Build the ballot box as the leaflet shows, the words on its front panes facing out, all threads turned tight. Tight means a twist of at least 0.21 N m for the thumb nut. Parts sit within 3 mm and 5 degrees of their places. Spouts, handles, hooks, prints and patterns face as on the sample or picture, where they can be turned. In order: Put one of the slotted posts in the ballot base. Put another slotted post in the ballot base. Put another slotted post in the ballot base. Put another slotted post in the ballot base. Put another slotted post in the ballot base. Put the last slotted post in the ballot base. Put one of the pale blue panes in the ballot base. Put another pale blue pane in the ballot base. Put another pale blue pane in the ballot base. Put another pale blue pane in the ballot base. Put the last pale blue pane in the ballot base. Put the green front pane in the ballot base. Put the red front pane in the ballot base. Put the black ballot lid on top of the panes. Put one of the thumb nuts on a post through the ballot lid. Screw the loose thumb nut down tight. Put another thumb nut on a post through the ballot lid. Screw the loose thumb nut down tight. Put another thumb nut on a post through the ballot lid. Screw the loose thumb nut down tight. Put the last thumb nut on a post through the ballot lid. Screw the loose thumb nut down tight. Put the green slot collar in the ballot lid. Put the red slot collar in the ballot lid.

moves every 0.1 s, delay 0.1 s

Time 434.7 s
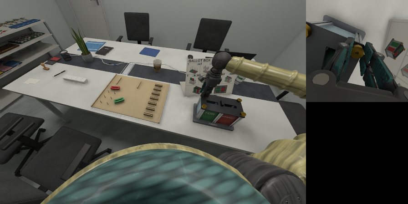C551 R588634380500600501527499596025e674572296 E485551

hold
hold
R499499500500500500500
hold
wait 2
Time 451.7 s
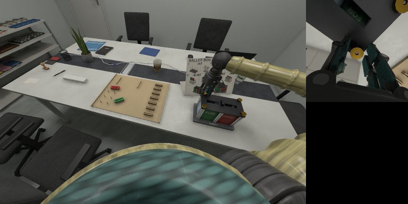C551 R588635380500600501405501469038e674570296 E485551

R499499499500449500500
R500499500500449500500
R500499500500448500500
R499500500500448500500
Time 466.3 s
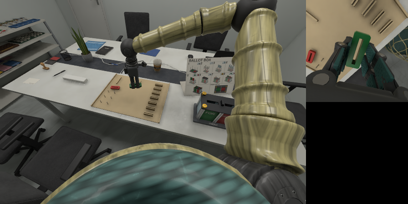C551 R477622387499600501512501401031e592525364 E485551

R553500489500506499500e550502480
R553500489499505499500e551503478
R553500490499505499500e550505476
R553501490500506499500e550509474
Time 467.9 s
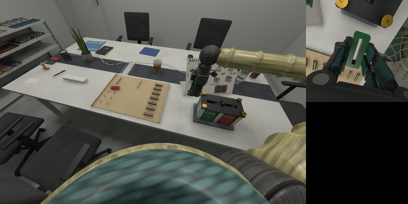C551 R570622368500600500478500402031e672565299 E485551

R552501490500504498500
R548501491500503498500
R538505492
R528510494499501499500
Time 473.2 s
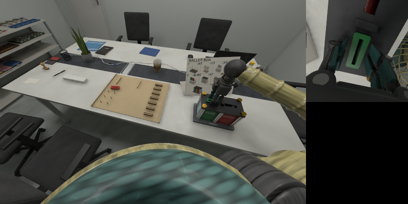C551 R598633363500600501472501404048e679592276 E485551

R489476503
R478482508
R468492512
R459499515500499500500
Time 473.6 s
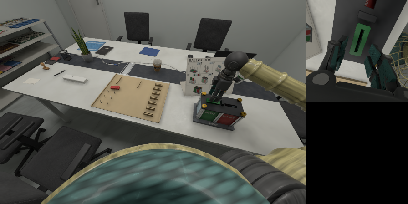C551 R591625365500600501472501404048e677581286 E485551

R452501517500499500500
R449502518500499500500
R449502518
R450502518500498501500
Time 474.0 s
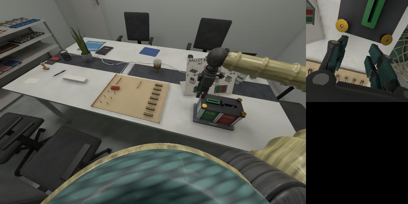C551 R571626373501600500474501404048e667556309 E485551

R449502518e464461548
R449502518500498501500e461467546
R449502519e457471545
R449502519501498501500e456476542
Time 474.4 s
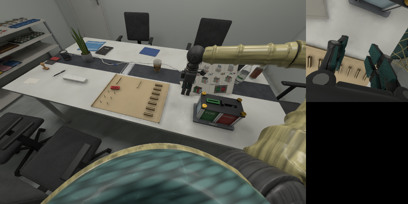C551 R549626381501600500476500403048e649540330 E485551

R449503519e454480540
R449502519501499501500e454484537
R449502518500498501500e453487534
R449502519e453490532
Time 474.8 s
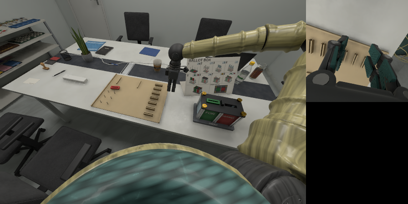C551 R526627390501600500478500402048e628532347 E485551

R449502519501498501500e452493530
R449502519501498501500e453495527
R450503518e451499526
R450503519500499500500e453499523
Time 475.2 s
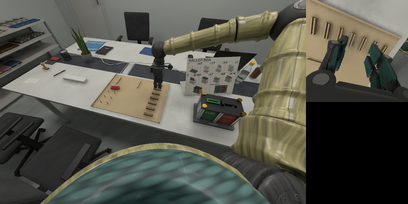C551 R504628398500600500481500402048e607529359 E485551

R449502519501498501500e451501521
R449502519501498501500e452503519
R449502519501498501500e452504517
R450502519e452506515
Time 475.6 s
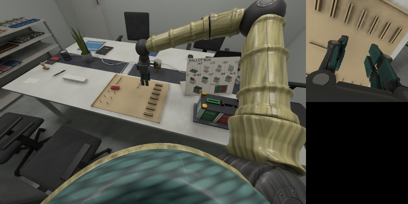C551 R482629406500600500483500401048e585530368 E485551

R449502519501498500500e451509514
R449502519
R449503519500498501500
R449502520e451514508
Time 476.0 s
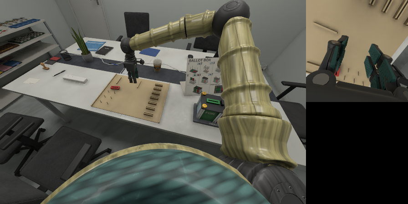C551 R460630415501600500486500401048e562534373 E485551

R450503519501499501500e451515506
R449502519501498501500e450514503
R450503519501498500500e448516501
R450507519e446522500
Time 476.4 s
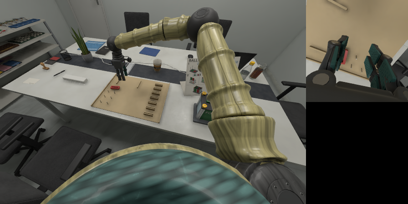C551 R438631423500600499489499401048e539541375 E485551

R453513519501499500500
R460524516501498501500
R469534512
R481540508502499501500e475530499
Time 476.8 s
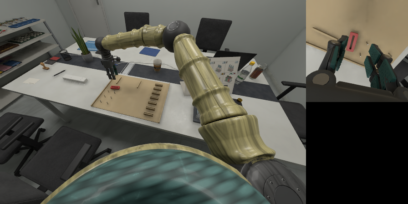C551 R419639430500600499491499400048e519553374 E485551

R490539505e486526500
R497529502501499500500e495519500
R500517500
R501508500
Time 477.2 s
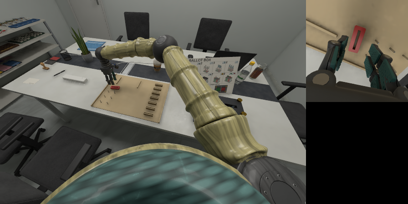C551 R415653432500600500492500400048e514562374 E485551

hold
hold
hold
hold
hold
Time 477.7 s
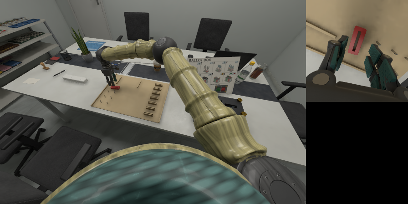C551 R415655432500600500492500400048e514562374 E485551

R501500500
hold
hold
R500500500
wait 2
R500506500
R501513500500501500500
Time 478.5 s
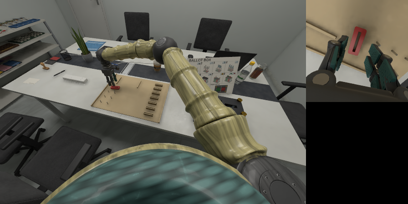C551 R415655432500600500492500400048e514562374 E485551

R501523501
R501529502500501500500
R501525501
R501517500e501512500
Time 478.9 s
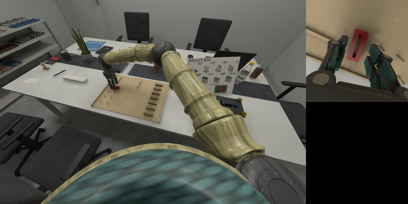C551 R416666433500600500490500400048e512568374 E485551

R500507500
hold
hold
R500500499500501500460
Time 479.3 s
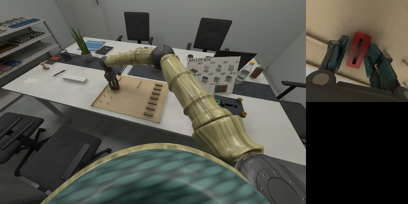C551 R416668433500600500490500400048e512570374 E485551

R500500499500501501460
R500499500500500501460
R500499500500500500490
R500500500500500499490
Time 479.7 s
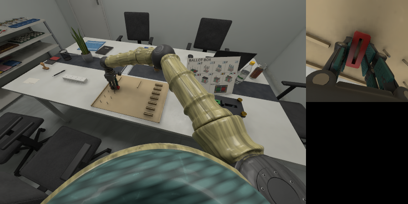C551 R416668433499600500490500401031e513570374 E485551

R500500500500500500490
hold
hold
hold
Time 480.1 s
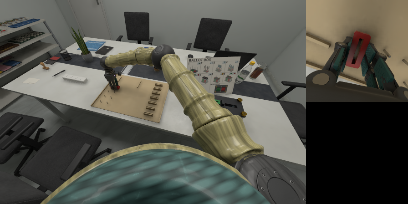C551 R416668433499600500490500401031e513570374 E485551

hold
R500494500
R500487500
R500475500
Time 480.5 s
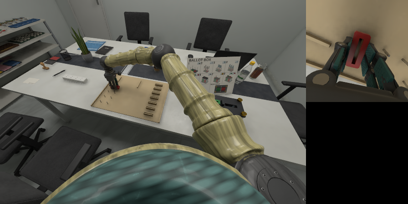C551 R416666433499600500490500401031e513568374 E485551

R500464500e506481501
R501454499e508476501
R503449499e507470500
R507447497499501499500e512467498
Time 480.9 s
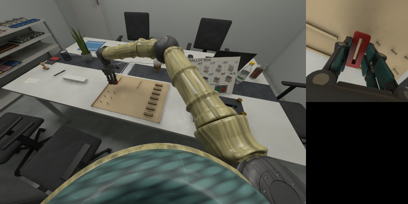C551 R417648433499600501490500401031e517557374 E485551

R513447494e519466499
R524454491500501500500e532466501
R534460488e541467502
R543471485499501500500e548473502
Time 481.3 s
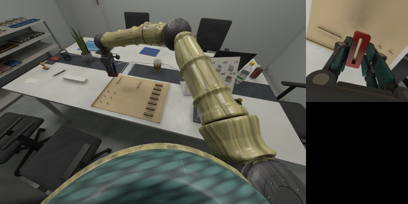C551 R426627429499600501488501401031e530542374 E485551

R548481483
R551491482499502499500
R552497481499502499500e553485497
R552500481e554491496
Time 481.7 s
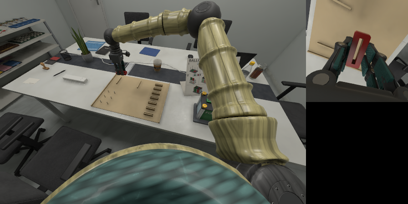C551 R448621421500600501486501401031e554532373 E485551

R552501481499501500500e553492494
R553501481499502500500e552491491
R553500481e551493489
R552500480499501499500e550496488
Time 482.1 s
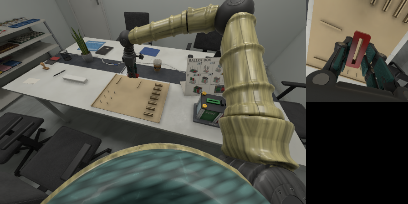C551 R470621413499600501484501401031e577528369 E485551

R552501480499501499500e550497486
R552501481499502499500e549498484
R552501481e550499481
R552501481499501500500e550501479
